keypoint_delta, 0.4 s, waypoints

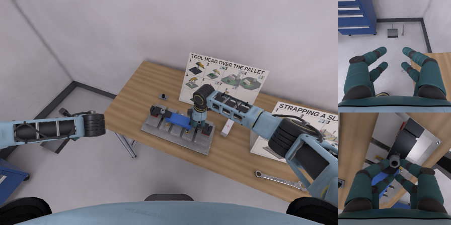R 136 675 372, 0 100 0, 13 0 -99, 17, tips 19 -17 131, 19 17 132, -19 8 131, -19 -8 131. L -389 559 290, -69 65 32, 42 0 91, 30, tips 18 23 131, 19 -23 131, -19 -23 131, -19 23 131. Base. Head 0 57. Camera 1588, 0 84 54, 100 0 0

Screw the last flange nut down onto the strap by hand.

R500500499503500484499500518t500526487i500462477m500466475r500534475 L500500501498501495502500503i500500500m500500500r500500500 B500500500
